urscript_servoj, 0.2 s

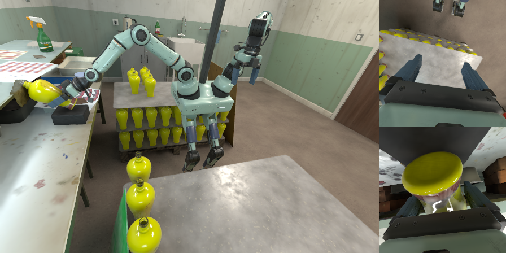R joints 96 28 17 88 28 -16 -25, -19 -853 113, -2 -84 -54, 100 -3 0, 94. L joints -44 18 -1 88 -20 82 45, 297 -15 296, 0 0 -100, 0 100 0, 94. Torso joints 268. Camera 955 -576 544, -76 36 -54, 37 92 11
servoj([1.6758, 0.4896, 0.3011, 1.5432, 0.4877, -0.2759, -0.4278]) # right
rq_move(0) # right
servoj([-0.7721, 0.3078, -0.0255, 1.5305, -0.3577, 1.4363, 0.7910]) # left
rq_move(0) # left
set_torso([0.268])

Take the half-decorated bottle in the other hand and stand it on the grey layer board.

servoj([1.7027, 0.5115, 0.3452, 1.5494, 0.4354, -0.3398, -0.3980]) # right
